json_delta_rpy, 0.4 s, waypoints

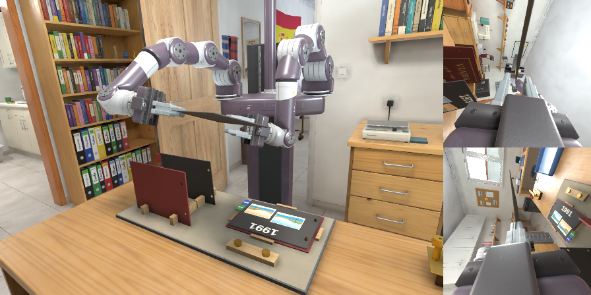R 585 -240 321, 27 95 -14, 28 -22 -94, 1. L 487 -123 265, 60 -72 35, -28 22 94, 30. Base. Camera 1210 -30 415, -94 -16 -29, -15 99 -6

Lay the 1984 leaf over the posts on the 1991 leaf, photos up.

{"right": {"rotation": {"roll": 0.1, "pitch": 0.0, "yaw": 0.0}, "grip": 0.00}, "left": {"position": {"x": 21.8, "y": -24.4, "z": 10.9}, "rotation": {"roll": -0.2, "pitch": -0.3, "yaw": 0.5}, "grip": 0.00}, "base": {"forward": -0.1, "left": 0.0, "turn_left": 0.0}}
